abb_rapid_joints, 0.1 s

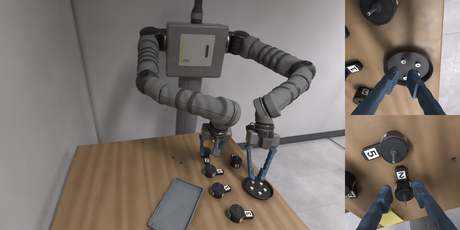R joints 71 4 -75 59 -142 129 12, 530 9 63, -36 3 -93, -8 -100 0, 36. L joints 78 34 -93 88 -138 78 -152, 652 158 51, 35 -6 -93, 17 99 0, 14. Camera 1105 -197 560, -87 8 -49, 6 100 4
T_ROB_R: MoveAbsJ [70.6,4.5,-74.8,58.8,-142.1,128.9,11.8], vmax, fine, tool0;
T_ROB_R: g_MoveTo 36.0;
T_ROB_L: MoveAbsJ [77.6,34.5,-92.6,88.4,-138.3,78.1,-152.1], vmax, fine, tool0;
T_ROB_L: g_MoveTo 14.4;

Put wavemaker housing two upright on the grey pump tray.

T_ROB_R: MoveAbsJ [68.3,4.0,-74.7,56.8,-142.5,125.9,12.4], vmax, fine, tool0;
T_ROB_L: MoveAbsJ [75.8,33.9,-92.9,87.3,-139.1,76.1,-151.3], vmax, fine, tool0;
